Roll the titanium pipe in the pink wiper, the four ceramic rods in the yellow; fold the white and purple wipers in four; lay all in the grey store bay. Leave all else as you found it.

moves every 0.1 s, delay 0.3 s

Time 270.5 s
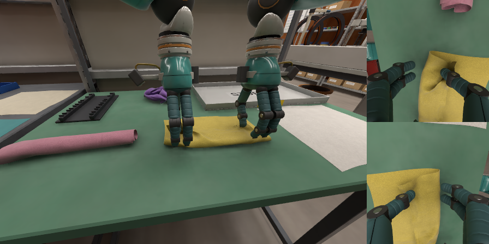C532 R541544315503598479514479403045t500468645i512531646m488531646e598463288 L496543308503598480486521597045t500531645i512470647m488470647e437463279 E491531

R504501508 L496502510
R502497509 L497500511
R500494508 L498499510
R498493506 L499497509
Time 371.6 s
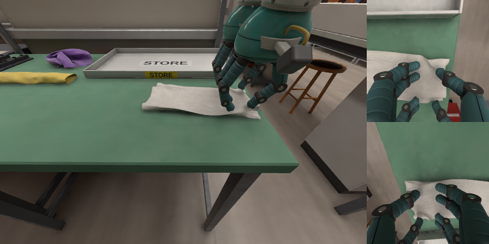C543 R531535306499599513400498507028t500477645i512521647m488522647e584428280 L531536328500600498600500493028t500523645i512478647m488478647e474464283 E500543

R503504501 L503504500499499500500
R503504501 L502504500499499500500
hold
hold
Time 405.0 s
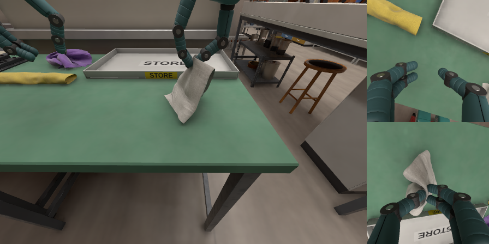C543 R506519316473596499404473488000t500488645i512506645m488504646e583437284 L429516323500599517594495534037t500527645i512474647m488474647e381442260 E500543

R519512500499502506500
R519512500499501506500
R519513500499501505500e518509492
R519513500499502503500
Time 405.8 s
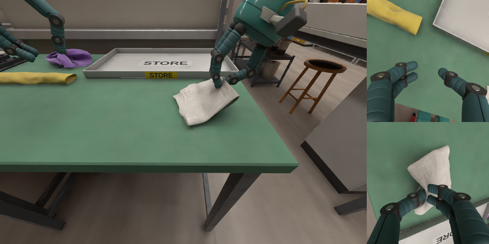C543 R522530317458591499409458494000t500488645i512506645m488504646e602447277 L429516323500599517594495534037t500527645i512474647m488474647e381442260 E500543

R520510500499502500500
R519508500499502499500
R516506500500501498500
R511504500500501498500
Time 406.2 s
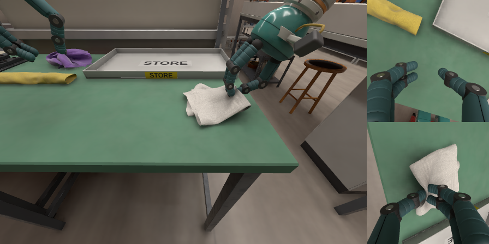C543 R530535317454589499411454498000t500488645i512506645m488504646e608452274 L429516323500599517594495534037t500527645i512474647m488474647e381442260 E500543

hold
R501500500
R500500500
hold
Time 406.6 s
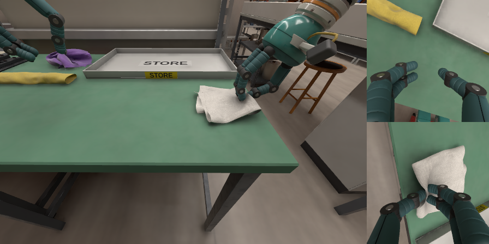C543 R536537317456590500410456500000t500488645i512506645m488504646e611453271 L429516323500599517594495534037t500527645i512474647m488474647e381442260 E500543

hold
R500499500500500498500t500511495i500494497m500492496
R500499500500500496500t500501498i500504500m500504499
R500499500500500494500t500489500i500516501m500517500e491490505
R501499500499500493500t500484501i500519501m500522501
R501497500500500493500i500517501m500519501
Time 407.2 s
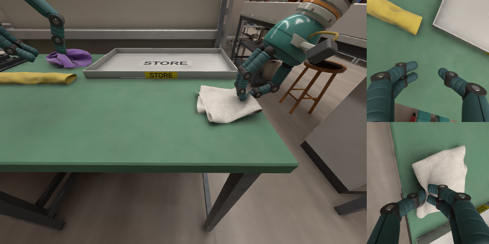C543 R536537317458591500409458500000t500488645i512506645m488504646e611452271 L429516323500599517594495534037t500527645i512474647m488474647e381442260 E500543

R501499499500500493500i500509501
R501497500500500493500m500504500
R501497500500500493500
R501497500500500493500
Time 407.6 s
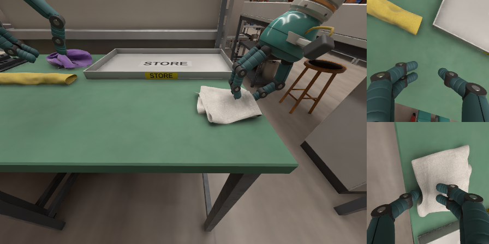C543 R537537317468595500405468500033t500474645i512524646m488524646e608449273 L429516323500599517594495534037t500527645i512474647m488474647e382442260 E500543

R501496500500500493500
R500495500500500494500
R499492500500500493500
R498489500500500493500
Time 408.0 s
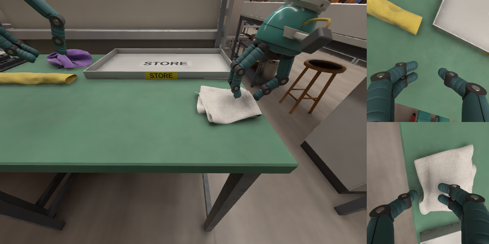C543 R538535317478597500403478500037t500473646i512526647m488526646e604446275 L429516323500599517594495534037t500527645i512474647m488474647e382442260 E500543

R495485501500500493500
R492481500500500493500e484484505
R490478500500500493500e482482505
R486480500500500493500e480485506
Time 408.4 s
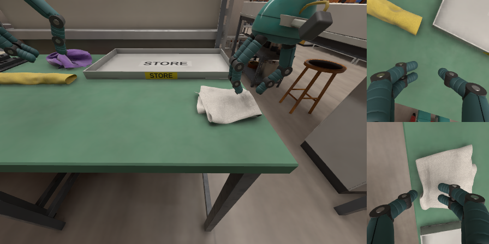C543 R537532317488599500401488500037t500473646i512526647m488526646e600442277 L429516323500599517594495534037t500527645i512474647m488474647e382442260 E500543

R485483500500500494500e479488506
R490490500
R496497500500500499500
R500500500
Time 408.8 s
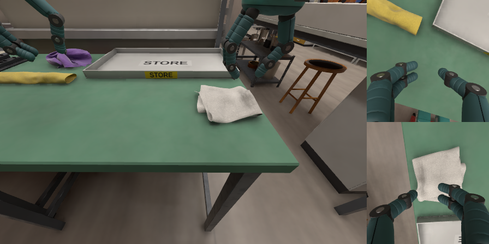C543 R532522317498600500400498500037t500473646i512526647m488526646e592434279 L429516323500599517594495534037t500527645i512474647m488474647e381441260 E500543

hold
hold
hold
R498500500500496500500t500499500i500501500m500501500
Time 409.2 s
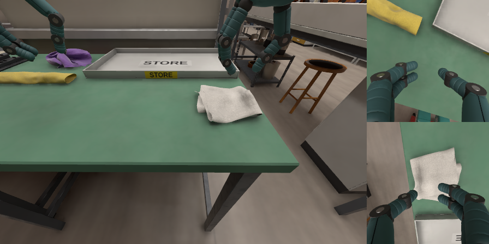C543 R531521317500600500400500500037t500473646i512526647m488526646e589433280 L429515323500599517594495534037t500527645i512474647m488474647e381441260 E500543

R496501499500492500500
R493501499500488500500
R491501499500484500500
R490502499500483501500
R490503498500483501500
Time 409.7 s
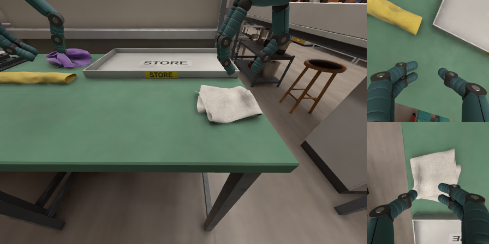C543 R530521317500600500400500494038t500472646i512527647m488526646e588433280 L429515323500599517594495534037t500527645i512474647m488474647e381441260 E500543

R490503499500484501500
R490503499500484500500
R490504499500483500500e492503503
R490504499500483501500e492502503
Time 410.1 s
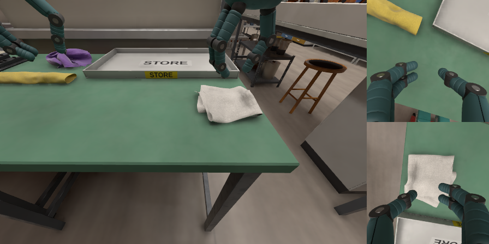C543 R526522316499600500405499470038t500472646i512527647m488527646e587435282 L429516323500599517594495534037t500527645i512474647m488474647e381441260 E500543

R489505499500484501500
R489506499500484500500
R489505500501483500500
R489507500501483501500
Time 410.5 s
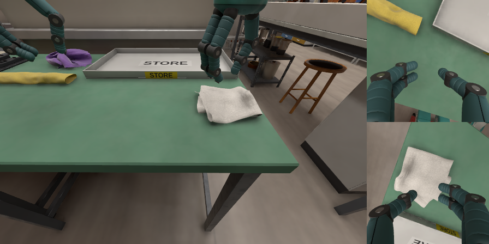C543 R521523316499600500415499447038t500472646i512527647m488527646e584437283 L429515323500599517594494534037t500527645i512474647m488474647e381441260 E500543

R489510499501484501500
R488512499502484500500
R487513500502483500500
R487514500501484500500
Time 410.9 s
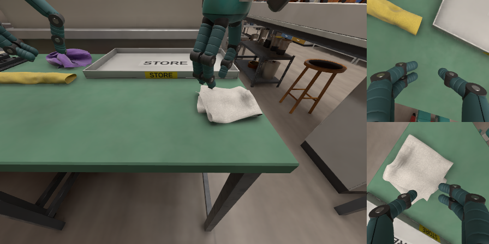C543 R516526315498600500432499427038t500472646i512527647m488527646e580440285 L429516323500599517594495534037t500527645i512474647m488474647e381441260 E500543

R490512500501488500500e491506503
R493508499501492501500e493502501
R497504500501495501500e497501500
R499501500500498500500e499501500
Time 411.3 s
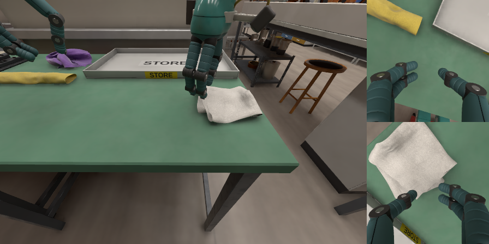C543 R510532315498600501454500411038t500472646i512527647m488527646e575445288 L429516323500599517594495534037t500527645i512474647m488474647e381442260 E500543

hold
hold
hold
hold
